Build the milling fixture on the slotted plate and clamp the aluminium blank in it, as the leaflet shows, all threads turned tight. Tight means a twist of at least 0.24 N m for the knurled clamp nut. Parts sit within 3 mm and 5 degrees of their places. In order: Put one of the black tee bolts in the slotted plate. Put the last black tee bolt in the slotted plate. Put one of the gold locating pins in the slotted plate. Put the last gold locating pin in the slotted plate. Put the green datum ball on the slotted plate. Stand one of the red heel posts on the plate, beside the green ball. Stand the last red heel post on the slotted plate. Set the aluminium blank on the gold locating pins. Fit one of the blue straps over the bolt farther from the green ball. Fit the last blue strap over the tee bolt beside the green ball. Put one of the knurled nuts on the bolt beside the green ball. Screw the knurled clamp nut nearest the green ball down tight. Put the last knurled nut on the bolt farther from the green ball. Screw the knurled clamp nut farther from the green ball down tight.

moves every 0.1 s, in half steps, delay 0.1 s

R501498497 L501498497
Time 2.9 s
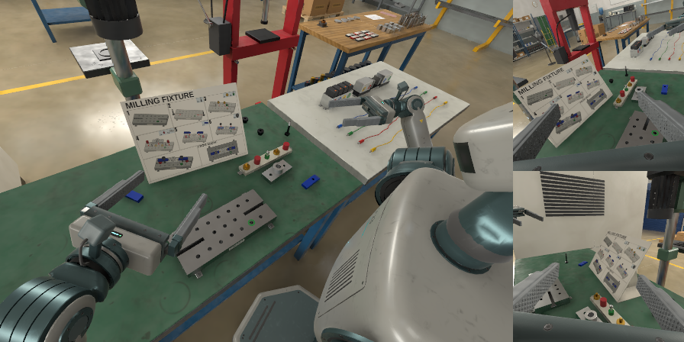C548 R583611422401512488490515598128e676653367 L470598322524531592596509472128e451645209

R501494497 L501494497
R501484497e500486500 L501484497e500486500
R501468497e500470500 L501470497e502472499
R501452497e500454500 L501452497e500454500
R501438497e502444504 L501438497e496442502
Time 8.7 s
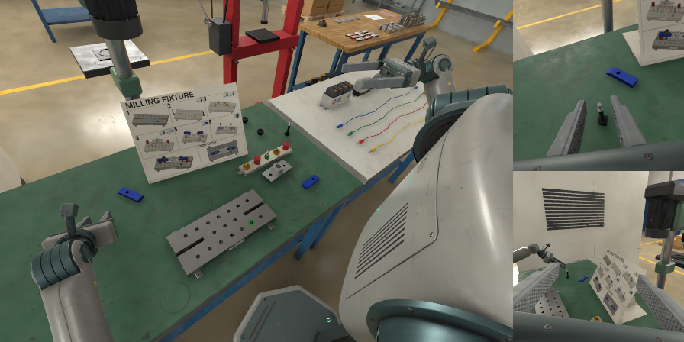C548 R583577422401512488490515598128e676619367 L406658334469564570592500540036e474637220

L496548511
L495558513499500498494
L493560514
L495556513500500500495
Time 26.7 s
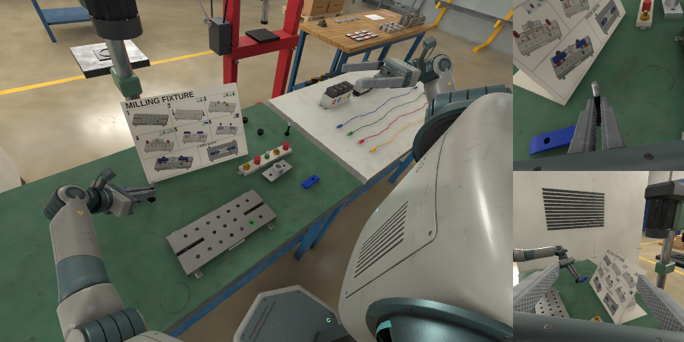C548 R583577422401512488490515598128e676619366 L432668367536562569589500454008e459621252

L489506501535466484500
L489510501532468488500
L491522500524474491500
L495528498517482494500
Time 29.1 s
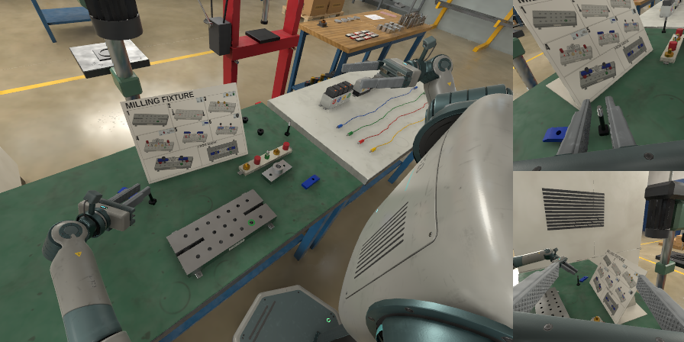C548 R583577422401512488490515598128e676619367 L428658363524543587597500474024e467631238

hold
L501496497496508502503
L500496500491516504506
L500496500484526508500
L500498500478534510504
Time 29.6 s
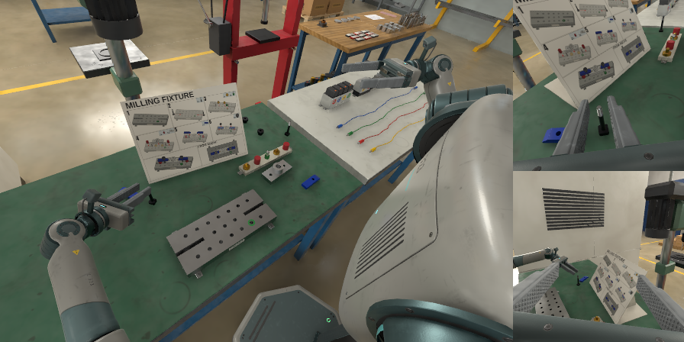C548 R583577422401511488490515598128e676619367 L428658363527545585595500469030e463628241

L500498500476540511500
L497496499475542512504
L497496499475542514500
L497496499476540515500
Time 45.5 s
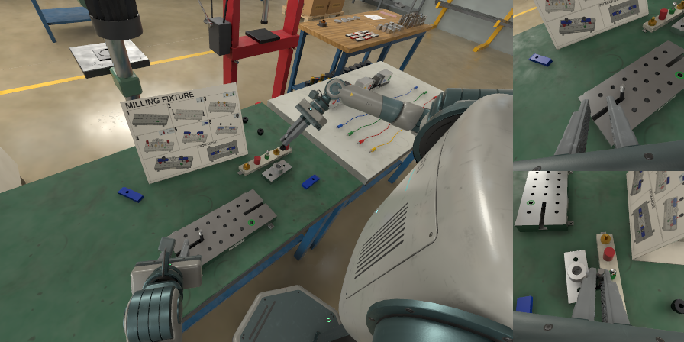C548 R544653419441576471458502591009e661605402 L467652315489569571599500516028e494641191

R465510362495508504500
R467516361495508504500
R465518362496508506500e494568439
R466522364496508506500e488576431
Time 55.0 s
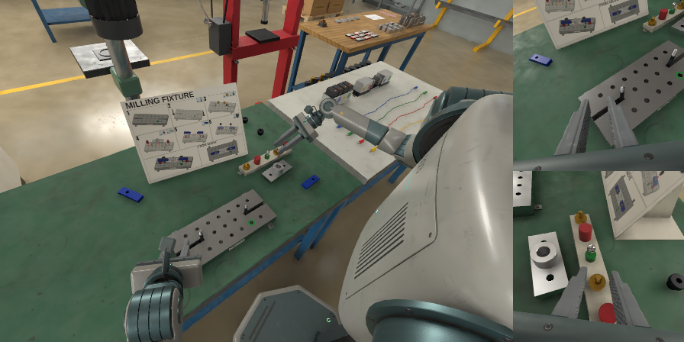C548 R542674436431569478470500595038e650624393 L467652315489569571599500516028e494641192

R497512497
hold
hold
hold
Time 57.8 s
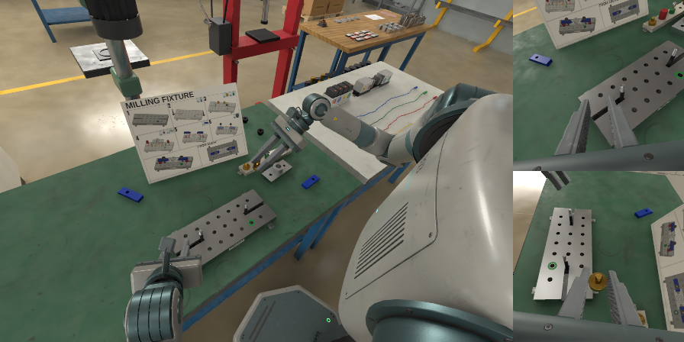C548 R514643376438570463449500586029e632631396 L467652315489569571599500516028e494641192

R444530374498486501500
R447548381498486501500
R458566398500488500500
R468580420500490500500
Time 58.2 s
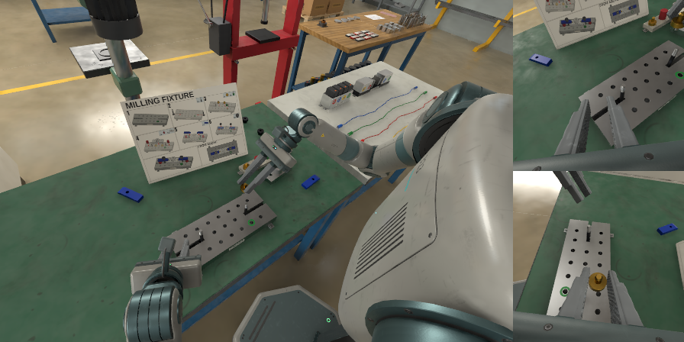C548 R505649356442570458442500581029e620640388 L467652315489569571599500516028e494641192

R479582446
R489578467e507526453
R497568484
R499554494
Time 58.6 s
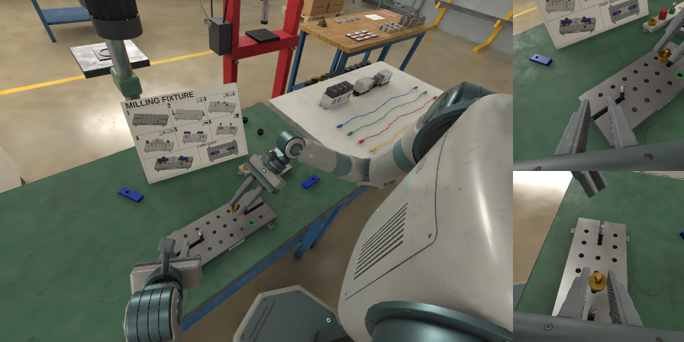C548 R501662347443570456439500579029e620645380 L467652315489569572599500516028e494641191

R501534497
hold
hold
hold
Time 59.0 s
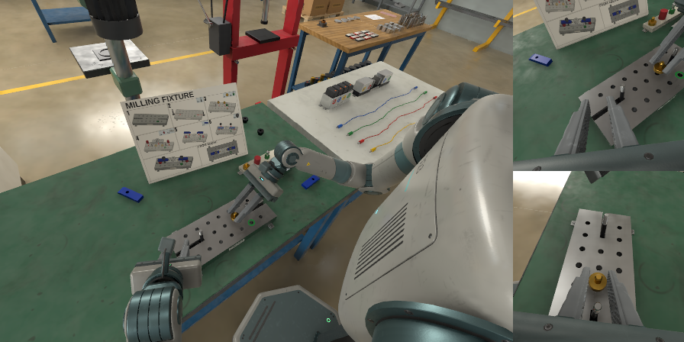C548 R501668347443570456439500579029e621645379 L467652315489569572599500516028e494641191

hold
hold
R503498501
hold
R503498503
R503498501
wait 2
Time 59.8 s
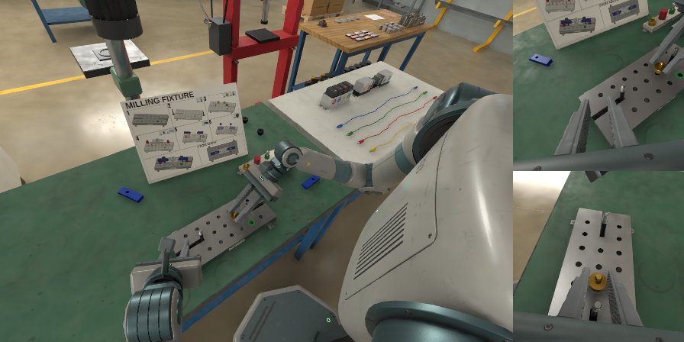C548 R501668347443570456439500579029e621645379 L467652315489569572599500516028e494641191

R502502499
R500504500501498502500
R500508500
R502508499
R502508499500500500500
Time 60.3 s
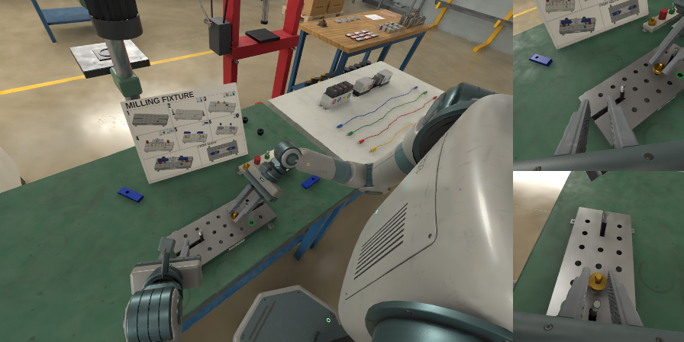C548 R501669347443569456438500579029e621645379 L467652315489569572599500516028e494641191

R502508499
hold
hold
hold
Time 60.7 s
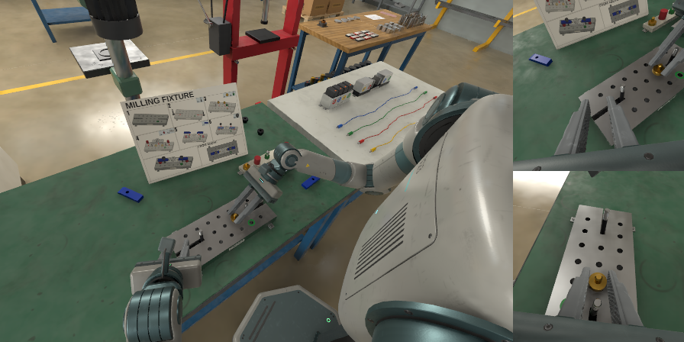C548 R501671347443570456438500579029e622645378 L467652315489569572599500516028e494641191

hold
R502504499
R502510499
R502512499
R502508499500500500511
R502504499
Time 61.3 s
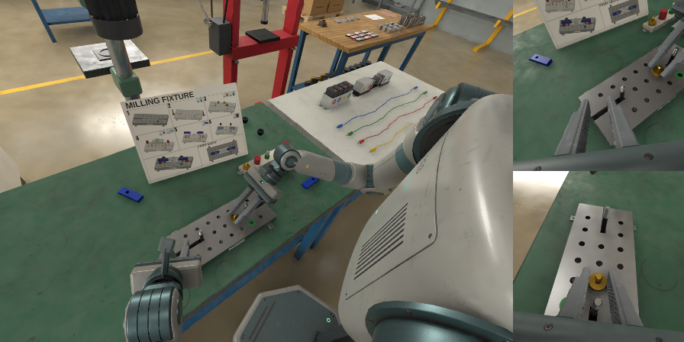C548 R501672347443569456438500579029e622645378 L467652315489569572599500516028e494641191

hold
hold
hold
hold
R502480499
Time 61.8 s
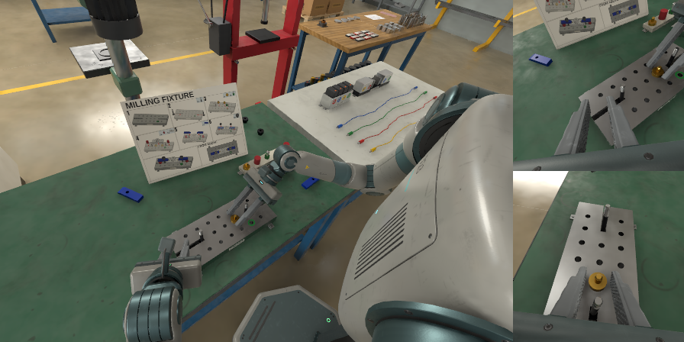C548 R501673347443569456438500579040e622645378 L467652315489569572599500516028e494641191

R502458499
R503428507500502500500
R506408517500504500503
R510400546500508500500e488478545
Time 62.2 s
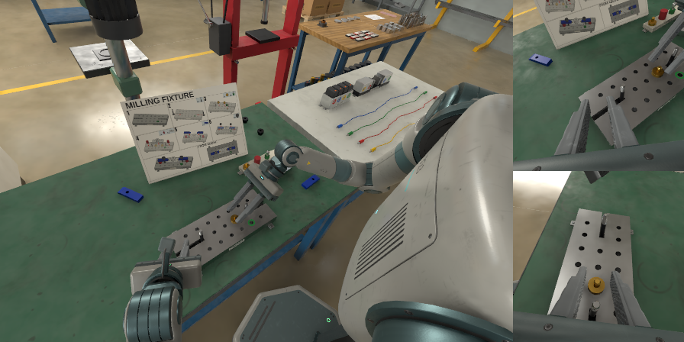C548 R501664348443570456439500579043e620644381 L467652315489569572599500516028e494641191

R517406576500512500500e501468555
R523430606500516500500e523460555
R526458627500518500503e541458551
R528486637500520500500
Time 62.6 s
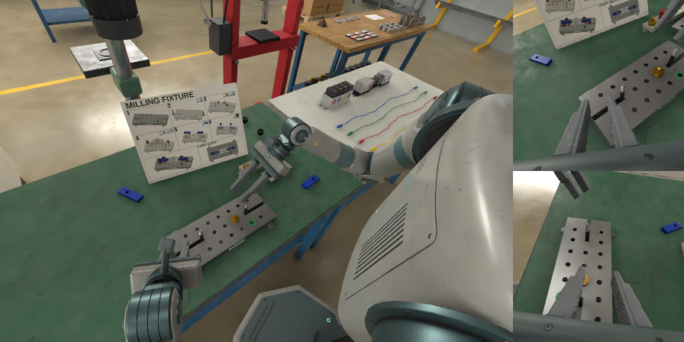C548 R504651363440570461446500584046e623638390 L467652315489569572599499516028e494641191

R530506641500522500500
R530520641501524502500
R529532639501524502503
R528538632501522502500
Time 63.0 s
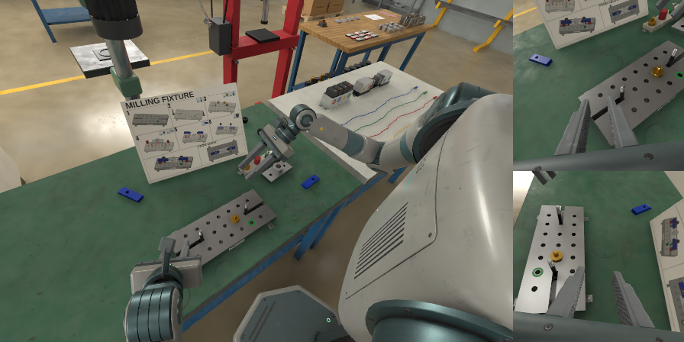C548 R509654386435569469457500590049e632632394 L468652315489569572599500516028e494641191

R527542624500520500500
R523540606502518499500e520492500
R520536590502516499500e512496497
R517528569502512499500e505500497
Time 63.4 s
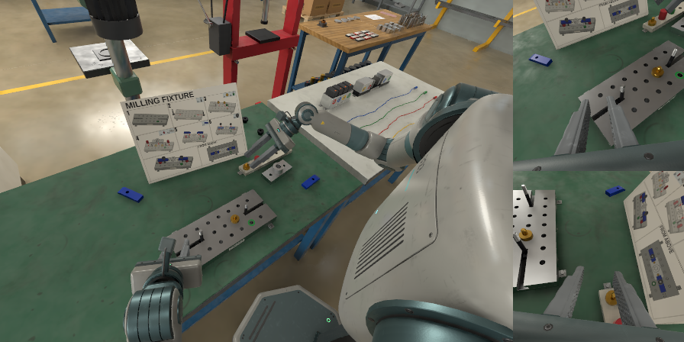C548 R512660405432569475466500594049e637630395 L467652315489569572599500516028e494641191

R514522553502510499500
R509514533
hold
hold
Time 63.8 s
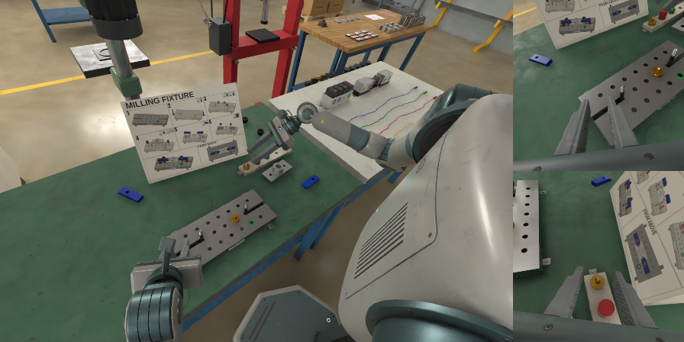C548 R514663412431570478470500595049e638630395 L468652315489569572599500516028e494641191

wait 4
R500498496
hold
hold
hold
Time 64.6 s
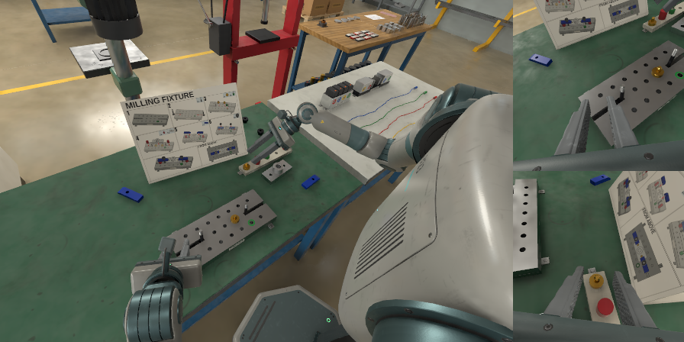C548 R514664412431570479470500595049e638630394 L467652315489569572599500516028e494641191

R494514496
R486532493500500500495
R479548492
R476554491500500500495
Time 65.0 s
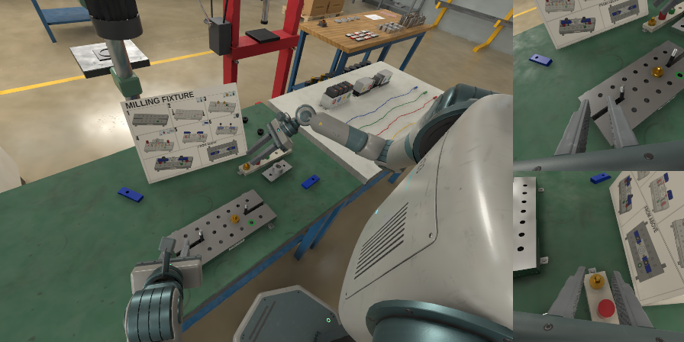C548 R512668412431570479470500595044e636632393 L468652315489569571599500516028e494641191

R481550491
R487542495
R492526497
R497514497
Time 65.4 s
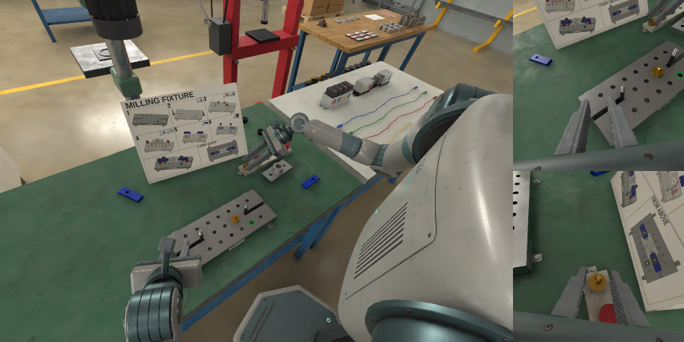C548 R509675411432570478470500595039e633634391 L467652315489569572599500516028e494641192

hold
hold
hold
R502498499500500500462
hold
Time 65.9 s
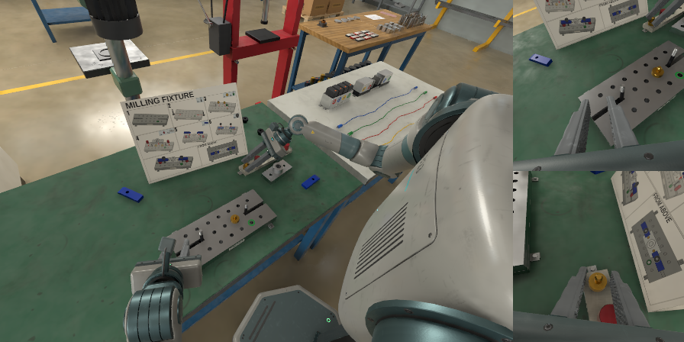C548 R509676411432570479470500595039e632635391 L467652315489569572599500516028e494641191

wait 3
R501498497
hold
hold
R501480497
R499462494501498502500
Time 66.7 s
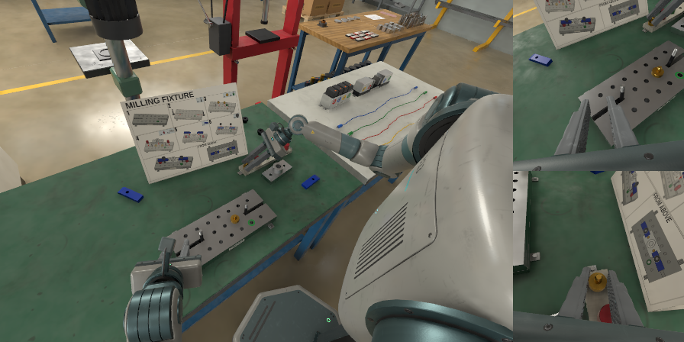C548 R509676411432570479470500595029e633635391 L467652315489569572599500516028e494641191

R494442477501492502500
R486434451500484500500
R477438416498474501500e469496519
R468448392500466500500e454504515
